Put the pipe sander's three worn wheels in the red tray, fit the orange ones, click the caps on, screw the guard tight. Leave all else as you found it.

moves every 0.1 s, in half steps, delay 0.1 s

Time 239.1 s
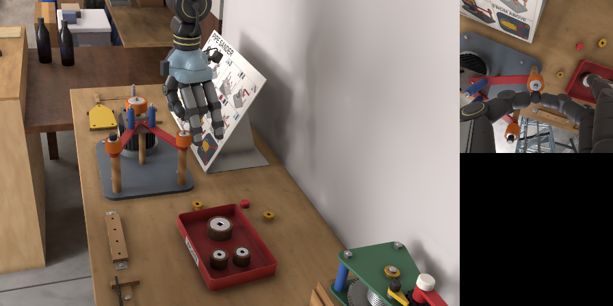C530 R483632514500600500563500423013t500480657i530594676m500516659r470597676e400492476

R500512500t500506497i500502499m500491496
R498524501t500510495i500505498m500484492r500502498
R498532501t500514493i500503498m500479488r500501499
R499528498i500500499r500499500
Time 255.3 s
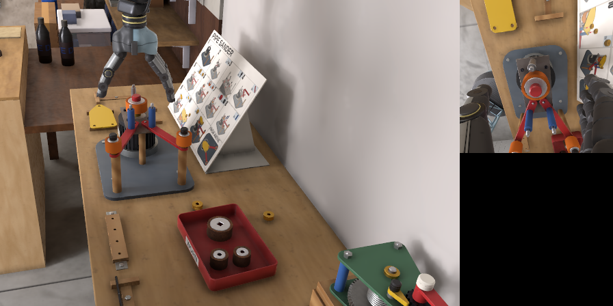C530 R447634556500600500599500517152t500409676i530590678m500590678r470590678e393494483

R464478540500436500500t500510500i500491500m500490500r500490500
R453492555500416500500t500510500i500490500m500490500r500490500
R448510563500402500500t500509500i500489500m500489500r500490500
R447518562500396500500t500507500i500489500m500490500r500489500
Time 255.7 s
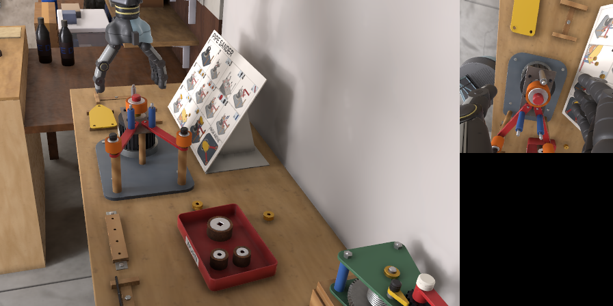C530 R440631564501600501583499555135t500419676i530579679m500577679r470578678e393494482

R451524557500394500500t500506500i500489500m500490500r500489500
R455526552500394500500t500506499i500489500m500489500r500489500
R457530550501394502500t500507499i500489500m500489500r500489500
R460532548501396502500t500508499i500496500m500496500r500495500
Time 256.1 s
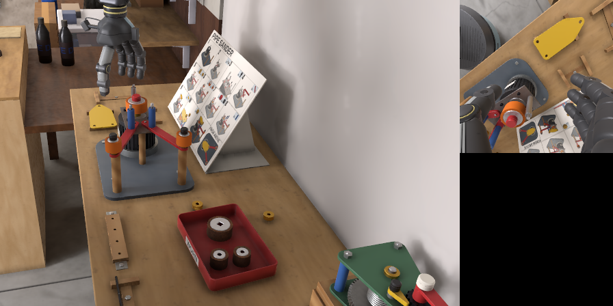C530 R430635576501600501522499598115t500427677i530565678m500565679r470565678e398498487

R461536545501396502500t500509500i500496500m500496500r500495500
R462540544503394501500t500509500i500497500m500497500
R462544544503394501500t500500501i500498500m500498500
R464550540501394502500t500508501i500493500m500493500r500493500
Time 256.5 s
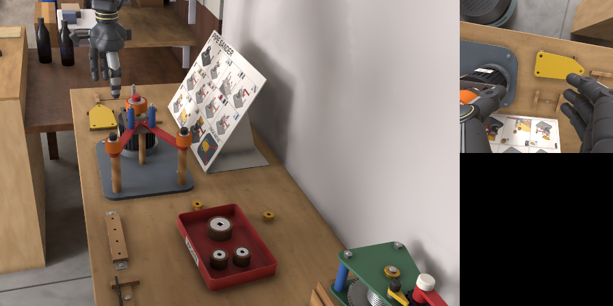C530 R422642586499600501449499586100t500436676i530559678m500559678r470558678e405505493

R466556539501394502500t500501500i500499500m500499500r500499500
R469562537501396502500t500505499
R472570533501398502500t500508499i500497500m500498500r500498500
R476576525501406502500t500502500i500501500m500501500r500502500
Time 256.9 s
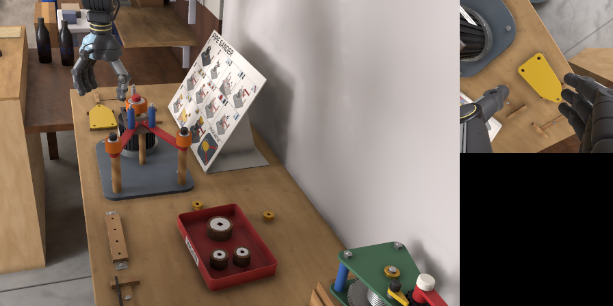C530 R415654594498600500404498526093t500439677i530556678m500556679r470555678e414517500

R485570517501426502500
R491554508503448501500t500498500
R497530502502472499500
hold
